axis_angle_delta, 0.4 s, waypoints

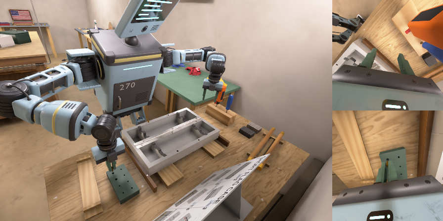R 449 -295 68, 0 0 -100, 1 100 0, 6. L 362 379 159, 0 -1 -100, 82 58 0, 60. Base. Camera 918 -407 643, -66 53 -54, 59 80 6

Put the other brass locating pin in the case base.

right position: 0.0 0.0 2.9; rotation: 0.60 -0.80 -0.09 0.1; gripper: 0.0
left position: 0.0 0.0 0.0
base: 0.0 0.0 0.0
